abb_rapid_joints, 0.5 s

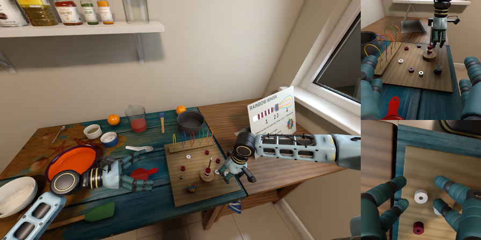R joints 95 72 -123 118 77 -64 -52, 381 -309 800, 0 0 -100, -18 98 0, 37, tips 19 -27 131, 19 26 131, -19 26 131, -19 -26 131. L joints 7 42 -23 115 105 -54 25, 416 48 937, 14 -96 -26, -99 -15 0, 112, tips 19 66 131, 19 -66 131, -19 -66 131, -19 66 131. Torso joints 678. Base. Camera 135 -20 1388, 74 -17 -65, -22 -97 0
T_ROB_R: MoveAbsJ [94.7,72.3,-123.1,117.5,76.9,-64.1,-52.5], vmax, fine, tool0;
T_ROB_R: g_MoveTo 36.7;
T_ROB_R: Set_thumb [18.6,-26.8,131.1];
T_ROB_R: Set_index [18.6,26.2,131.3];
T_ROB_R: Set_middle [-18.6,26.1,130.7];
T_ROB_R: Set_ring [-18.6,-26.2,131.3];
T_ROB_L: MoveAbsJ [6.9,42.0,-22.9,115.4,104.5,-53.8,25.4], vmax, fine, tool0;
T_ROB_L: g_MoveTo 111.7;
T_ROB_L: Set_thumb [18.6,66.1,131.1];
T_ROB_L: Set_index [18.6,-66.0,131.1];
T_ROB_L: Set_middle [-18.6,-66.0,131.1];
T_ROB_L: Set_ring [-18.6,66.1,131.1];
Set_torso [678.4];
Set_base [0.0,0.0,0.0];

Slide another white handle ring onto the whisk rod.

T_ROB_R: MoveAbsJ [92.6,71.0,-123.7,115.9,75.9,-61.8,-52.6], vmax, fine, tool0;
T_ROB_R: g_MoveTo 20.1;
T_ROB_R: Set_thumb [18.6,-17.7,131.1];
T_ROB_R: Set_index [18.6,17.5,131.3];
T_ROB_R: Set_middle [-18.6,19.2,130.7];
T_ROB_R: Set_ring [-18.6,-16.4,131.3];
T_ROB_L: Set_middle [-18.6,-66.1,131.0];
T_ROB_L: Set_ring [-18.6,66.1,131.0];
Set_base [0.0,-0.1,0.0];
